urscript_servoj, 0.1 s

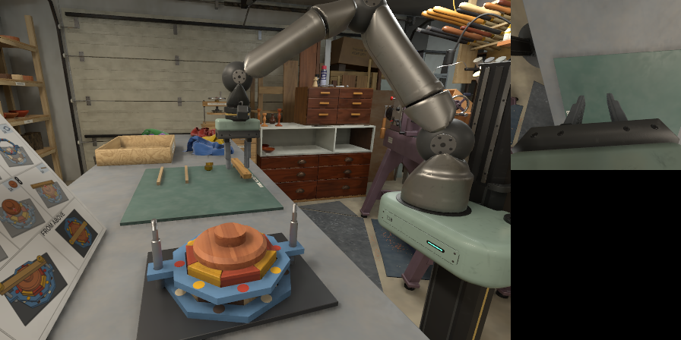R joints 50 30 39 101 -22 57 -95, 518 -182 113, 0 0 -100, 100 4 0, 40. Torso joints 520. Base. Camera 646 517 293, -24 -93 -27, -97 24 1
servoj([0.8721, 0.5288, 0.6727, 1.7545, -0.3857, 0.9905, -1.6600])
rq_move(162)
set_torso([0.520])
set_base([0.000, 0.000, 0.0000])

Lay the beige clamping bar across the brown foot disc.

servoj([0.9546, 0.5591, 0.6481, 1.7147, -0.3913, 0.9962, -1.7645])
